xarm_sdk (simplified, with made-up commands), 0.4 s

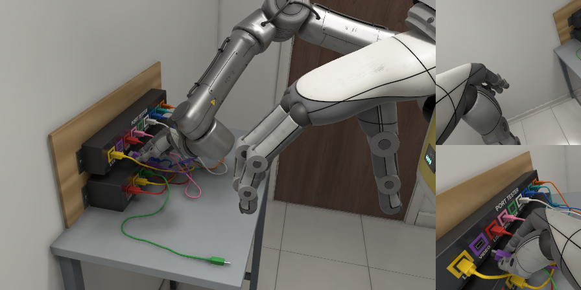R 785 -131 112, 81 10 -58, 13 -99 0, 0, tips 16 38 135, 17 60 136, 7 47 72, -10 44 64. L 462 403 396, 0 0 -100, -100 0 0, 104, tips 9 10 133, 25 -112 135, 6 -113 135, -11 -113 131. Base. Camera 535 696 585, 6 -89 -46, -100 -8 4
right.set_servo_cartesian([784.7, -130.9, 111.8, 179.8, -54.9, 7.5])
right.set_gripper_position(0)
right.move_thumb(16.5, 38.5, 134.8)
right.move_index(17.3, 60.1, 136.3)
right.move_middle(6.8, 47.5, 72.4)
right.move_ring(-10.5, 43.7, 63.9)
left.set_servo_cartesian([462.5, 403.4, 396.2, 179.9, 0.0, -90.0])
left.set_gripper_position(850)
left.move_thumb(8.8, 9.9, 133.1)
left.move_index(24.9, -112.5, 134.8)
left.move_middle(6.5, -112.6, 135.3)
left.move_ring(-11.4, -113.2, 131.3)
base.move(0.0, 0.0, 0.0)

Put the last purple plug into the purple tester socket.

right.set_servo_cartesian([776.7, -130.1, 118.9, 179.8, -54.8, 7.5])
right.move_thumb(20.3, 69.5, 121.7)
right.move_index(23.3, 29.7, 122.0)
right.move_middle(6.8, 48.6, 67.6)
right.move_ring(-10.5, 44.7, 60.9)
left.set_servo_cartesian([462.4, 403.3, 396.3, 179.9, 0.0, -90.0])
